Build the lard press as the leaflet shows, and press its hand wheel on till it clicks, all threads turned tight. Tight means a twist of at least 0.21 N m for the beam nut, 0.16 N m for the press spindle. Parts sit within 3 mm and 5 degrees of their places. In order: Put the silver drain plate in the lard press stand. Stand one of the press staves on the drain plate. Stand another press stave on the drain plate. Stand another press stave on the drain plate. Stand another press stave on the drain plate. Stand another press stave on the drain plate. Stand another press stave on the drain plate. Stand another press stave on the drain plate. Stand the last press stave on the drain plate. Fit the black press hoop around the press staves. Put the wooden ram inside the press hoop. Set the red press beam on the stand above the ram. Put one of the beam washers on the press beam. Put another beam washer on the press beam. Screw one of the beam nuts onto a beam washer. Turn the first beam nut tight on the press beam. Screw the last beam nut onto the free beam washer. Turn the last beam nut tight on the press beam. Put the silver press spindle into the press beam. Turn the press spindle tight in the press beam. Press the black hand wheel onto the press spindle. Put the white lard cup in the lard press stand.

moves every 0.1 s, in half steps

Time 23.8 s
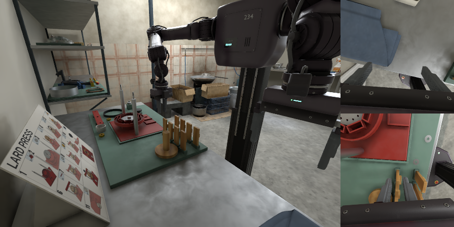C521 R489574446500600500579500562024e477475513 L561548322500600500434500575110e629455340

R525522469500524500500
R512510489
hold
hold
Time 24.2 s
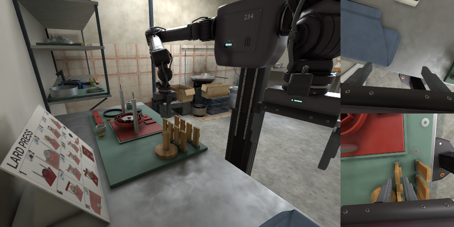C521 R493577442500600500585500553024e477478507 L561548322500600500434500575110e629455340

hold
R500500502500502500500
R500502502
R500516502
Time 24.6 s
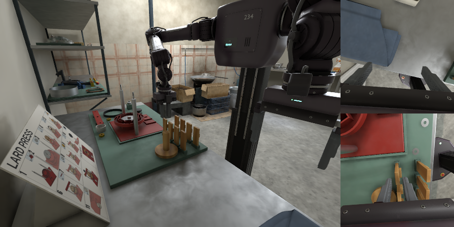C521 R492578442500600500585500552024e477478507 L561548322500600500434500575110e629455340

R498532504498500498500
R498538504
R500534504500500500476
R502518502
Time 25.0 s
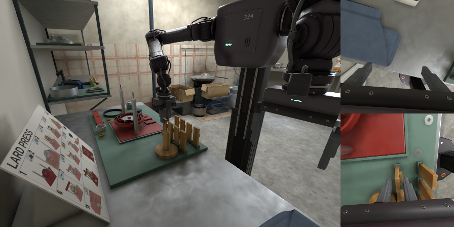C521 R492585442501600500585500552024e477481506 L561548322500600500434500575110e629455340

hold
hold
hold
R500500502
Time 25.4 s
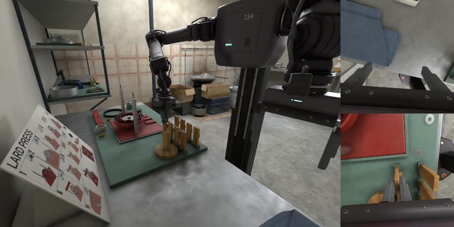C521 R492586442500600500585500552009e477482506 L561548322500600500434500575110e629455340

R500496502
R500476502
R500450502500498500500
R492422504500490500500e497460516
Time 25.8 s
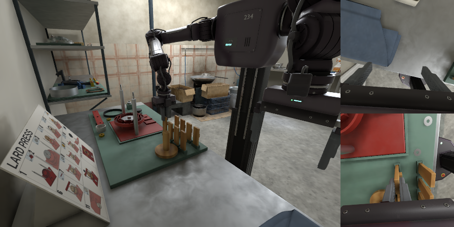C521 R492581442500600500585500553009e477480508 L561548322500600500434500575110e629455340

R480406509500474500500e499452522
R451414520500442500500e501446530
R423432528500412500500e507440526
R411452530500400500500e507450524
